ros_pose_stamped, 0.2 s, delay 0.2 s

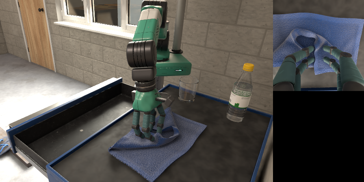R 702 -168 153, 13 12 -98, 70 -71 0, 24, tips 18 -20 146, 18 20 147, -18 21 147, -18 -21 147. Camera 1226 -297 572, -88 13 -45, 14 99 2
pose: {position: {x: 0.7018, y: -0.1684, z: 0.1534}, orientation: {x: -0.922, y: -0.378, z: -0.082, w: 0.033}}
gripper: {position: 0.0240}
thumb: {thumb_x: 0.0182, thumb_y: -0.0198, thumb_z: 0.1464}
index: {index_x: 0.0184, index_y: 0.0203, index_z: 0.1468}
middle: {middle_x: -0.0184, middle_y: 0.0214, middle_z: 0.1468}
ring: {ring_x: -0.0184, ring_y: -0.0208, ring_z: 0.1467}

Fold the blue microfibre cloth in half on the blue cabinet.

pose: {position: {x: 0.7018, y: -0.1684, z: 0.1533}, orientation: {x: -0.922, y: -0.378, z: -0.082, w: 0.034}}
gripper: {position: 0.0093}
thumb: {thumb_x: 0.0182, thumb_y: -0.0118, thumb_z: 0.1464}
index: {index_x: 0.0184, index_y: 0.0125, index_z: 0.1468}
middle: {middle_x: -0.0184, middle_y: 0.0127, middle_z: 0.1469}
ring: {ring_x: -0.0184, ring_y: -0.0130, ring_z: 0.1468}
